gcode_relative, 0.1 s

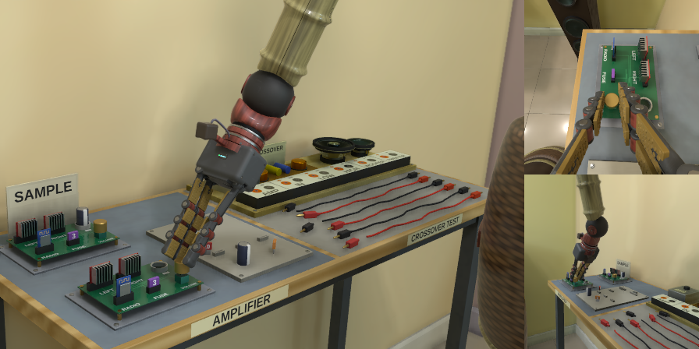R 603 233 67, 20 59 -78, 95 -31 0, 21. Camera 131 1127 509, 35 -89 -30, -92 -39 6

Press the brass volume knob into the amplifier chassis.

G91 G1 X-0.2 Y-0.4 Z-2.9 A0.0 B0.0 C0.0 S9.0
